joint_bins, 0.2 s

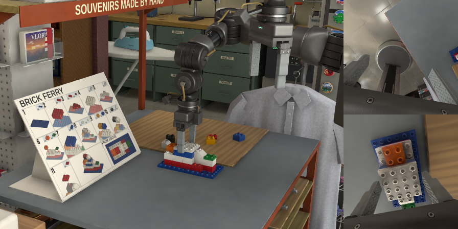R joints 104 57 -118 105 -72 3 -1, 476 -434 76, 0 0 -100, -69 -73 0, 75. L joints 156 -7 -136 94 -25 61 -159, 458 5 398, 0 0 -100, 0 -100 0, 110. Torso joints 725. Base. Camera 993 964 639, -30 -91 -30, -95 31 3

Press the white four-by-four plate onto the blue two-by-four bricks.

132 129 129 129 124 131 128 173 127 127 128 127 128 128 128 255 128 128 128 128
